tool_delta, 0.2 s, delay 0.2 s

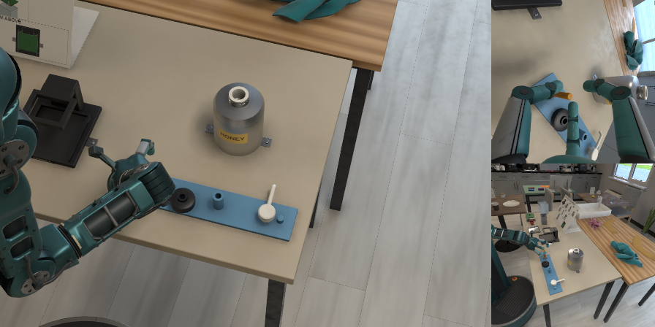R -181 1417 911, 13 67 73, 91 -37 18, 38, tips 0 -28 152, 24 14 152, -24 14 152. Base. Camera 2275, 1 84 54, 100 -1 0

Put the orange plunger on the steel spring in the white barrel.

R500501499499500502494t500506500i496497500m504497500 B500500500
